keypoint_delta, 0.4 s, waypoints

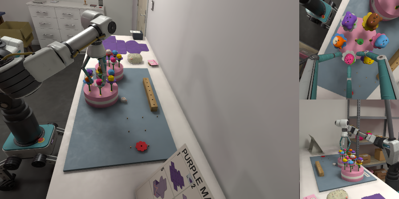R -213 481 726, 0 100 0, 98 0 18, 56, tips 0 -35 199, 30 17 200, -29 17 199. Base. Camera 652, 7 62 78, 99 -11 0

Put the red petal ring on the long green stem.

R500484500497500498506500499t500497500i503501500m498501500 B499499500
